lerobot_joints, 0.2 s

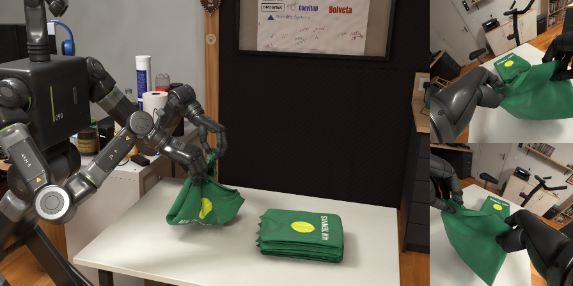R joints 41 15 -39 112 16 -86 52, 513 -27 997, 17 29 -94, 98 0 18, 4, tips 17 41 122, 20 61 126, 4 60 126, -13 54 122, -28 56 109. L joints 35 17 -21 114 23 -88 36, 520 108 1010, 15 -30 -94, -99 2 -17, 0, tips 16 -44 122, 20 -58 126, 4 -56 124, -13 -51 121, -27 -53 109. Torso joints 337. Base. Camera 973 -1231 1531, -30 90 -32, 95 32 0
{"right_j1.pos": 40.5, "right_j2.pos": 15.4, "right_j3.pos": -38.8, "right_j4.pos": 111.7, "right_j5.pos": 16.3, "right_j6.pos": -85.9, "right_j7.pos": 51.9, "right_grip.pos": 5, "right_thumb_x.pos": 16.5, "right_thumb_y.pos": 41.3, "right_thumb_z.pos": 122.2, "right_index_x.pos": 20.0, "right_index_y.pos": 61.2, "right_index_z.pos": 125.5, "right_middle_x.pos": 4.4, "right_middle_y.pos": 60.3, "right_middle_z.pos": 125.6, "right_ring_x.pos": -12.6, "right_ring_y.pos": 53.9, "right_ring_z.pos": 121.9, "right_little_x.pos": -27.6, "right_little_y.pos": 56.2, "right_little_z.pos": 109.2, "left_j1.pos": 34.9, "left_j2.pos": 16.8, "left_j3.pos": -21.3, "left_j4.pos": 114.0, "left_j5.pos": 23.0, "left_j6.pos": -88.5, "left_j7.pos": 35.8, "left_grip.pos": 0, "left_thumb_x.pos": 15.8, "left_thumb_y.pos": -44.4, "left_thumb_z.pos": 122.0, "left_index_x.pos": 20.1, "left_index_y.pos": -58.1, "left_index_z.pos": 125.8, "left_middle_x.pos": 3.8, "left_middle_y.pos": -55.8, "left_middle_z.pos": 124.4, "left_ring_x.pos": -12.7, "left_ring_y.pos": -51.2, "left_ring_z.pos": 121.4, "left_little_x.pos": -27.2, "left_little_y.pos": -52.5, "left_little_z.pos": 109.3, "t1.pos": 336.9, "forward.pos": 0.0, "left.pos": 0.0, "turn_left.pos": 0.0}

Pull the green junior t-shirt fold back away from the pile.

{"right_j1.pos": 41.7, "right_j2.pos": 15.1, "right_j3.pos": -38.6, "right_j4.pos": 113.3, "right_j5.pos": 14.7, "right_j6.pos": -86.5, "right_j7.pos": 52.3, "right_grip.pos": 0, "right_thumb_x.pos": 18.9, "right_thumb_y.pos": 63.7, "right_thumb_z.pos": 110.8, "right_index_x.pos": 19.8, "right_index_y.pos": 43.1, "right_index_z.pos": 118.4, "right_middle_x.pos": 4.4, "right_middle_y.pos": 50.9, "right_middle_z.pos": 121.2, "right_ring_x.pos": -12.6, "right_ring_y.pos": 53.6, "right_ring_z.pos": 121.8, "right_little_x.pos": -27.6, "right_little_y.pos": 55.2, "right_little_z.pos": 109.2, "left_j1.pos": 36.3, "left_j2.pos": 16.7, "left_j3.pos": -21.3, "left_j4.pos": 116.3, "left_j5.pos": 21.8, "left_j6.pos": -89.5, "left_j7.pos": 36.5, "left_grip.pos": 0, "left_thumb_x.pos": 19.1, "left_thumb_y.pos": -66.8, "left_thumb_z.pos": 110.7, "left_index_x.pos": 19.6, "left_index_y.pos": -39.0, "left_index_z.pos": 117.9, "left_middle_x.pos": 4.9, "left_middle_y.pos": -49.5, "left_middle_z.pos": 121.3, "left_ring_x.pos": -12.7, "left_ring_y.pos": -51.1, "left_ring_z.pos": 121.4, "left_little_x.pos": -27.1, "left_little_y.pos": -52.5, "left_little_z.pos": 109.3, "t1.pos": 336.8, "forward.pos": 0.1, "left.pos": 0.0, "turn_left.pos": 0.0}
